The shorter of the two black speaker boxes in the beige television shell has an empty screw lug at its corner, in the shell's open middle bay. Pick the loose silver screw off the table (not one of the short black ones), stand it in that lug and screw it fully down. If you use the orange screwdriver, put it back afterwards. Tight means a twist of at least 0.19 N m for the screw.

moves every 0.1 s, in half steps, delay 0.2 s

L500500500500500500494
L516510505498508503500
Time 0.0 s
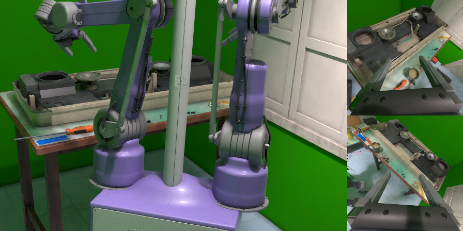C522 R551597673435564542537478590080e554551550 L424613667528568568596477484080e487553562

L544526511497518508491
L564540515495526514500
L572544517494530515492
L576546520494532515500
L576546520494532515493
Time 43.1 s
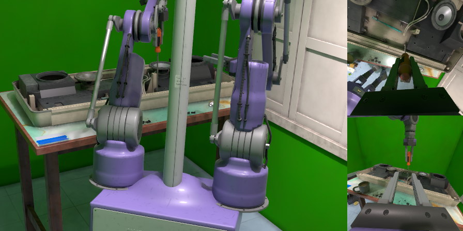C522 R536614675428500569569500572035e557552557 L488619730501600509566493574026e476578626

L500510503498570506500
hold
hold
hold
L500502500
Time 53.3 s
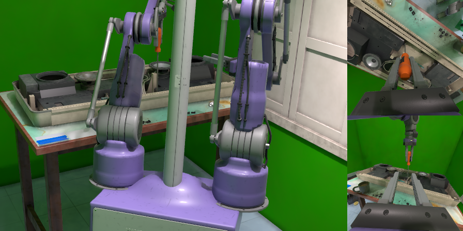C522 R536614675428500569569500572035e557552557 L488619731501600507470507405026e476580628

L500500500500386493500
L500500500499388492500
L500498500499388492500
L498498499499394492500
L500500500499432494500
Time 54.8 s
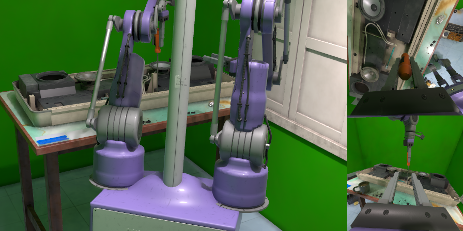C522 R536614675428500569569500572035e557552558 L488620730501600508573505432026e476578626

L500510503500616510500
L499510504498616509500
L500510503500616507500
L500510503501616508500
L502510504501616508500
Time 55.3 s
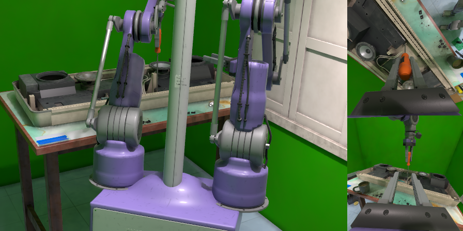C522 R536614675428500569569500572035e557552557 L488620730501600508478508403026e476578626

L502510504498616509500
L502510504498616509500
L500510503500616507500
L502510501500616507500
L502510501500616507500
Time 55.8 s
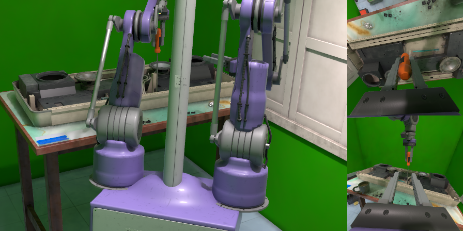C522 R536614675428500569569500572035e557552557 L488620730500600508405503470026e476578626

L503510502498616509500
L502510504498616509500
L500508503498616509500
L502508501498614509500
L502508501498614509500
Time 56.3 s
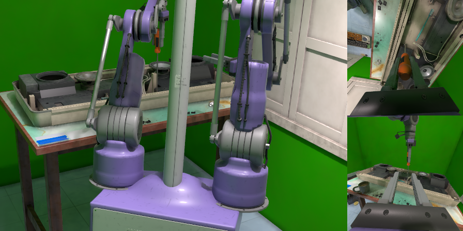C522 R536614675428500569569500572035e557552557 L488620730500600509426494567026e476578625

L502508501498616509500
L499508502498616509500
L499508502498616509500
L500508500498616509500
L502508501498616509500
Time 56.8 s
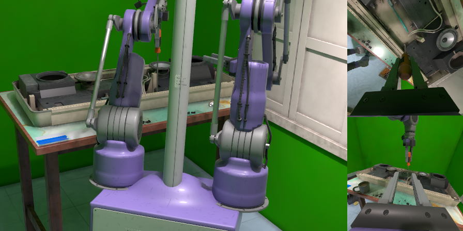C522 R536614675428500569569500572035e557552557 L488620730501600509520491598026e476577625

L502508501498616509500
L500510503498616509500
L499510502498608509500
L499510502498570506500
hold
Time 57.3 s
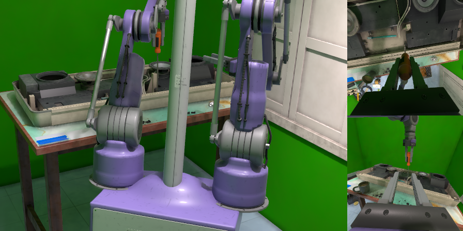C522 R536614675428500569569500572035e557552557 L488620730501600509595496532026e476578626

hold
hold
L500502503
L502496501497496500500
L502496501498458496500
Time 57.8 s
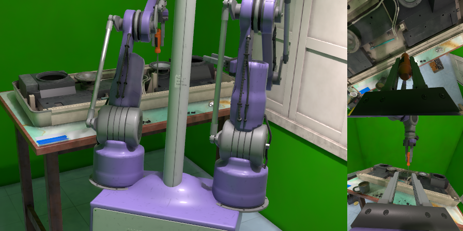C522 R536614675428500569569500572035e557552557 L488620730501600508599498513026e476578626

L500496500500416493500
L498498499500396493500
L498498499499394492500
L500500500499394492500
L500500500499392492500
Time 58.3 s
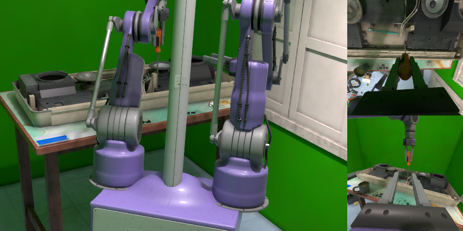C522 R536614675428500569569500572035e557552557 L488619731501600508575494566026e476579627

L501500498499392492500
L500500500499392492500
L500500500499392492500
L500500500499392492500
L500500500499392492500
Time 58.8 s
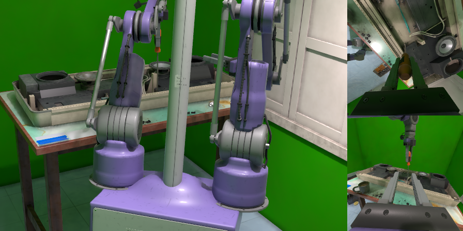C522 R536614675428500569569500572035e557552557 L488619731501600508485492599026e476579626

L500500500499392492500
L500500500499394492500
L500500500499394492500
L500500500499392492500
L500500500499392492500
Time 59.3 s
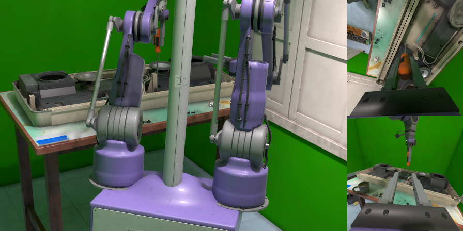C522 R536614675428500569569500572035e557552557 L488619731501600508409497541026e476579626

L500500500500392490500
L500500500500392490500
L500500500499392492500
L500500500499392492500
L500500500499392492500
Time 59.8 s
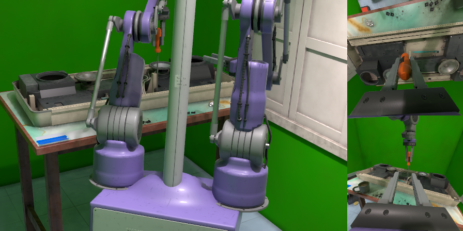C522 R536614675428500569569500572035e557552557 L488619731501600508416505446026e476579626

L501498498499400492500
L500498500499436494500
L500500500
hold
hold
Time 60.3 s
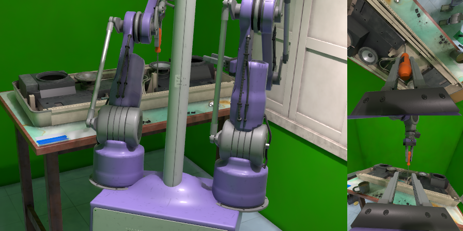C522 R536614675428500569569500572035e557552557 L488619731501600508478508403026e476579627

L500506500
L500512500500506500500
L500510500500542503500
L499510502500582507500
L500510503500602507500
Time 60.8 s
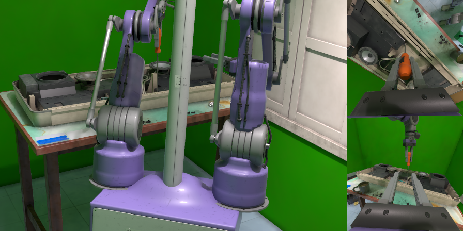C522 R536614675428500569569500572035e557552557 L488620730501600508474508404026e476578626

L500510503498606509500
L500510503500606510500
L500510503501608508500
L500510503500608507500
L502510504500606507500
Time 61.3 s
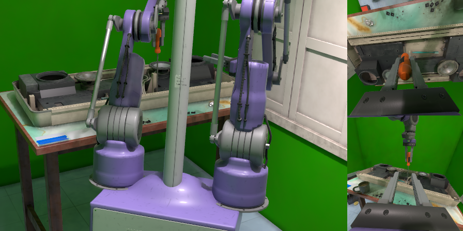C522 R536614675428500569569500572035e557552558 L488620730501600508408504462026e476578626

L502510504500606507500
L502510504500608507500
L500510503500608507500
L502510501500606507500
L502510501500606507500
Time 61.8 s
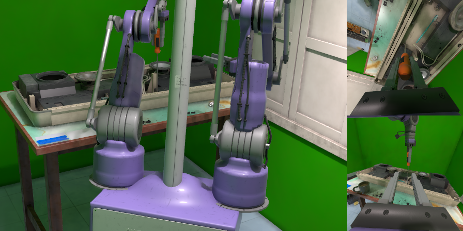C522 R536614675428500569569500572035e557552557 L488620730500600508416496554026e476578626

L503510502500608507500
L502510504500608507500
L502510504500604507500
L502510501498592506500
L502510501498580506500
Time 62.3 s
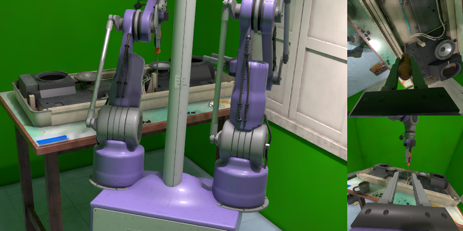C522 R536614675428500569569500572035e557552557 L488620730500600509496491600026e476578625

L502510501499572504500
L500510503499570504500
L500510503498572506500
L502510504498572506500
L500510503499572504500
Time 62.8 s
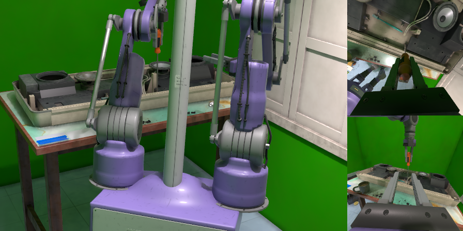C522 R536614675428500569569500572035e557552557 L488620730501600509560493580026e476577625

L500510503499568504500
L500510503498544503500
L500510503499520502500
L500510503
hold
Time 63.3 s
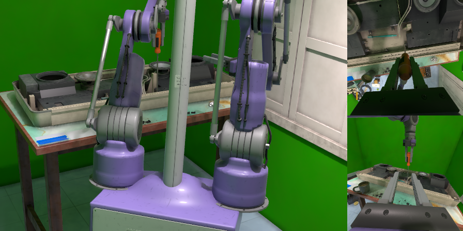C522 R536614675428500569569500572035e557552557 L488620730501600508591496542026e476578626

hold
L500502503
L500492503498496499500
L500480497498458496500
L498472489499418494500
L498466483499398492500
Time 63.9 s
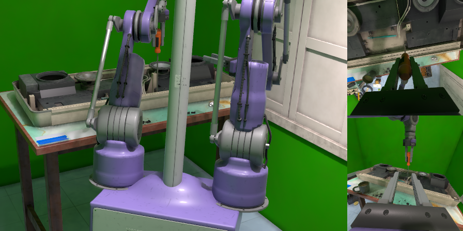C522 R536614675428500569569500572035e557552557 L488620731501600508591496542026e476579626

L500462480499394492500
L502462477499394492500
L509464472498394493500
L518470466498394493500
L526478462498394493500
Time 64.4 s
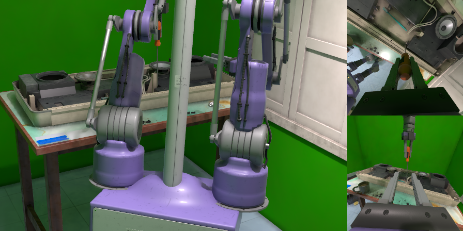C522 R536614675428500569569500572035e557552557 L488611726501600508525492596026e476577625

L532486461496394492500
L535490461496394492500
L535494464496394495500
L536494462496394495500
L536492462496394495500
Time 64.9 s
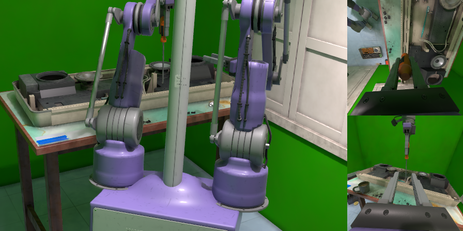C522 R536614675428500569569500572035e557552557 L495605717501600506434496575026e477570616

L536492462498394493500
L535494464496392495500
L536494462496392495500
L536494462497394498500
L535492461497394498500
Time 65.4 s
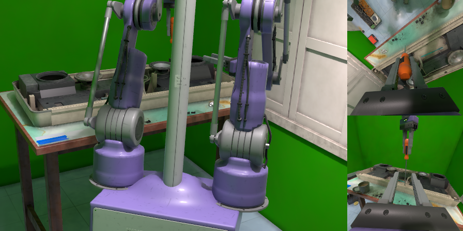C522 R536614675428500569569500572035e557552557 L505603707500600504401501487026e479564608

L533492463498394496500
L534494465498392496500
L533494467497392498500
L530494470497394498500
L526494472498394499500
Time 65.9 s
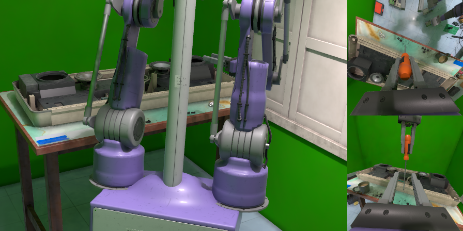C522 R536614675428500569569500572035e557552557 L514602697500600502456502410026e480561602

R498500503 L521496476498394499500
R485500514 L518496479498394499500
R472500527500500500497 L515498484498400499500
R461500538 L509498492499436502500
R453500545500500500494 L504500498500476500500
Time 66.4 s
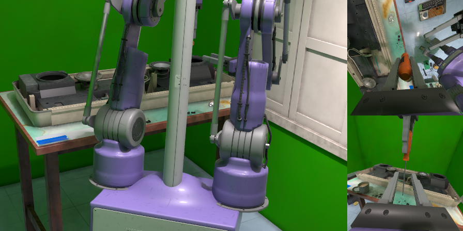C522 R535614676428500569569500572035e557552558 L521601690500600500550500413026e480559598

R453502545 L502500501500496500500
R457500540500500500494
R465500533
R472500527
R481500518
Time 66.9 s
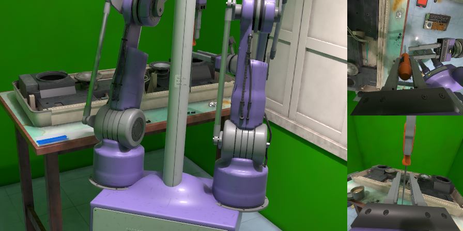C522 R523614687427500569569500573022e558554565 L522600689500600500572500431026e481559598

R490500510
R498500503
R500500500500500500497
R500500500500500500497
hold
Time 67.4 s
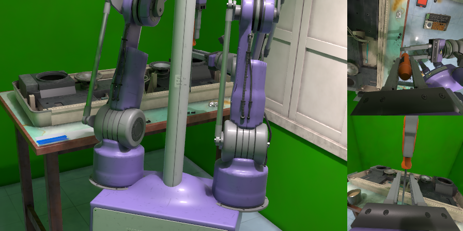C522 R519614692428500569569500572022e558555568 L522600689500600500572500431026e481559598

hold
hold
R500500500500500500481
hold
hold
hold
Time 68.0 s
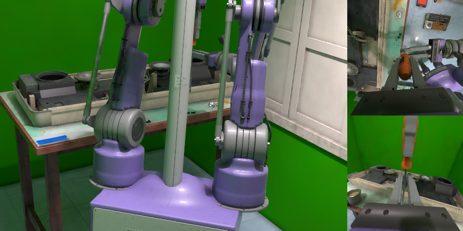C522 R519614692428500569569500572005e558555568 L522600689500600500572500431026e481559598

hold
hold
L498500499500500500515
L498500499500500500511
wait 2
L502498501505500494500
L503498502518500483500
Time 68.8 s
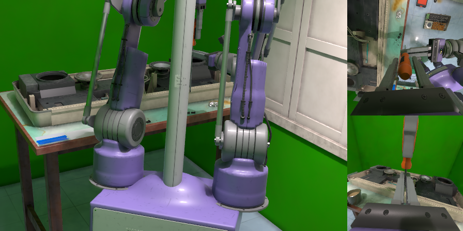C522 R519614692428500569569500572004e558555568 L522600689500600500572500431038e481559597

L502498501525500477500
L502496501528500473500
L502496504528500473500
R500500500 L502496504528500473500
L503494502528500473500
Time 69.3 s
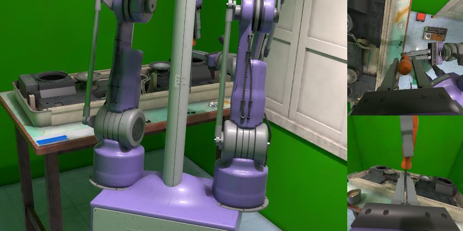C522 R519614692427500569569500573004e558555568 L522600689515598515572500431037e475554585

L502492501528500473500
L502494501528500473500
L502494501528500473500
L500492503528500473500
L502492501528500473500
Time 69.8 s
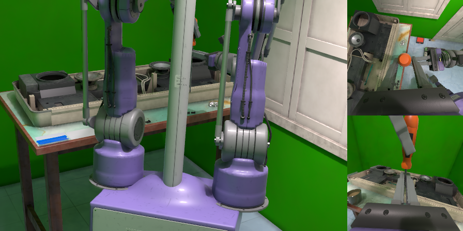C522 R519614692427500569569500573004e558555568 L523599690537584539572500431037e468551567

L502492501528500473500
L502490501528500473500
L499490502528500473500
L500490500528500473500
L498492499521500478500
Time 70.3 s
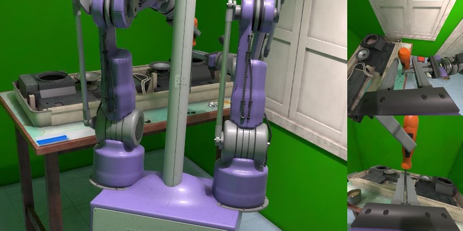C522 R519614692427500569569500573004e558555568 L523596690555560558572500431037e465552553

hold
hold
L502500501500500500500
hold
L501500498500500500463
